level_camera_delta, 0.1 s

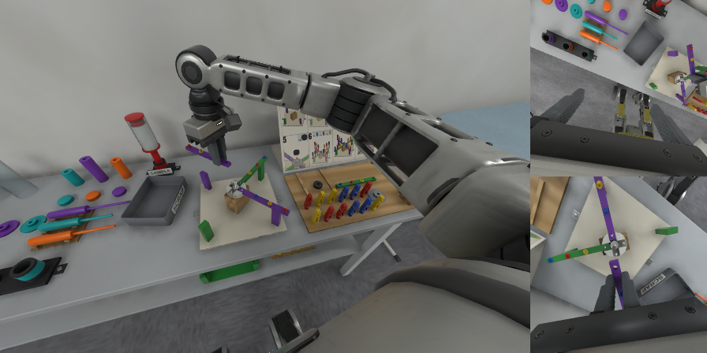R -120 295 363, 0 100 -1, -52 -1 -86, 13. L -371 51 188, 0 100 0, 91 0 41, 110. Base. Head -24 45. Camera 475, 0 71 71, 100 0 0

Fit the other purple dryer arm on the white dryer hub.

R499534500500500501487 L501500500 B500500500
